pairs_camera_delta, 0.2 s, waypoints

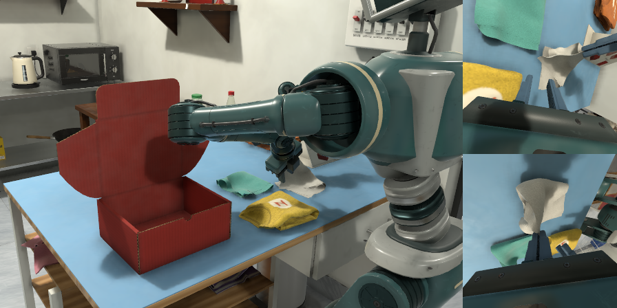R 191 -3 1417, 0 99 -15, 77 -10 -63, 2. L 165 61 1292, 16 55 82, 67 -67 32, 30. Base. Camera 570, 3 -94 -33

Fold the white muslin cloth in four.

R: position x=+7 y=-8 z=+3 rotation rx=-0.4 ry=+0.2 rz=+1.8 grip=-2 | L: position x=+8 y=+1 z=+0 rotation rx=-0.3 ry=-2.2 rz=+3.1 | base forward=+0 left=+0 turn_left=+0.0
